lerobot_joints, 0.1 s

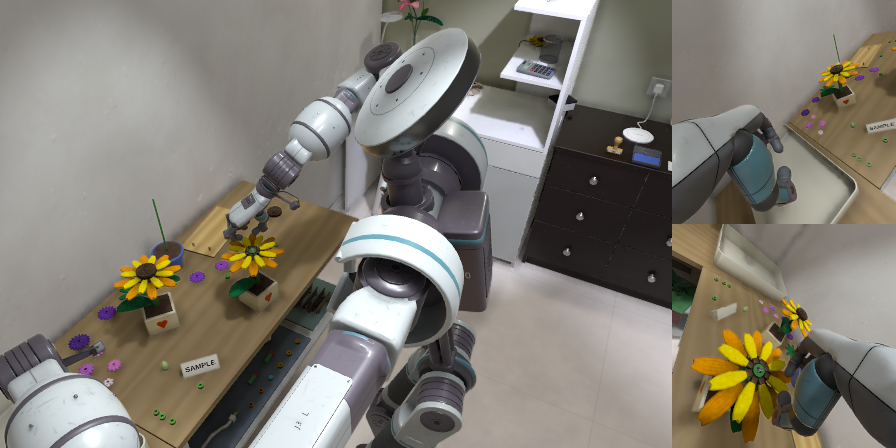R joints 111 67 -123 132 -141 44 -141, 541 -224 222, 17 -18 -97, 72 70 -1, 14, tips 24 34 133, 26 82 135, 9 54 92. L joints 110 85 -101 112 91 -50 -3, 602 439 353, 0 0 -100, -87 49 0, 14, tips 24 -34 133, 26 -82 135, 9 -54 93. Torso joints 545. Base. Camera -88 828 1271, 24 -73 -64, -95 -31 0
{"right_j1.pos": 111.0, "right_j2.pos": 66.8, "right_j3.pos": -123.4, "right_j4.pos": 131.5, "right_j5.pos": -141.3, "right_j6.pos": 43.6, "right_j7.pos": -141.3, "right_grip.pos": 12, "right_thumb_x.pos": 23.8, "right_thumb_y.pos": 33.6, "right_thumb_z.pos": 133.4, "right_index_x.pos": 25.7, "right_index_y.pos": 81.7, "right_index_z.pos": 135.4, "right_middle_x.pos": 8.6, "right_middle_y.pos": 54.0, "right_middle_z.pos": 91.7, "left_j1.pos": 109.6, "left_j2.pos": 84.7, "left_j3.pos": -100.5, "left_j4.pos": 112.1, "left_j5.pos": 90.8, "left_j6.pos": -49.8, "left_j7.pos": -2.6, "left_grip.pos": 12, "left_thumb_x.pos": 24.5, "left_thumb_y.pos": -33.9, "left_thumb_z.pos": 133.0, "left_index_x.pos": 25.7, "left_index_y.pos": -82.4, "left_index_z.pos": 135.0, "left_middle_x.pos": 8.8, "left_middle_y.pos": -54.3, "left_middle_z.pos": 93.0, "t1.pos": 544.6, "forward.pos": 0.0, "left.pos": 0.0, "turn_left.pos": 0.0}

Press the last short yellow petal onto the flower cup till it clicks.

{"right_j1.pos": 115.3, "right_j2.pos": 66.7, "right_j3.pos": -126.4, "right_j4.pos": 129.4, "right_j5.pos": -124.0, "right_j6.pos": 39.5, "right_j7.pos": -152.9, "right_grip.pos": 11, "right_thumb_x.pos": 23.8, "right_thumb_y.pos": 34.6, "right_thumb_z.pos": 133.4, "right_index_x.pos": 25.6, "right_index_y.pos": 81.0, "right_index_z.pos": 135.3, "right_middle_x.pos": 8.7, "right_middle_y.pos": 54.0, "right_middle_z.pos": 92.1, "left_j1.pos": 109.6, "left_j2.pos": 84.6, "left_j3.pos": -100.5, "left_j4.pos": 112.1, "left_j5.pos": 90.8, "left_j6.pos": -49.8, "left_j7.pos": -2.6, "left_grip.pos": 12, "left_thumb_x.pos": 24.5, "left_thumb_y.pos": -33.8, "left_thumb_z.pos": 133.0, "left_index_x.pos": 25.6, "left_index_y.pos": -82.2, "left_index_z.pos": 134.9, "left_middle_x.pos": 8.8, "left_middle_y.pos": -54.3, "left_middle_z.pos": 93.2, "t1.pos": 544.6, "forward.pos": -0.1, "left.pos": 0.0, "turn_left.pos": 0.0}
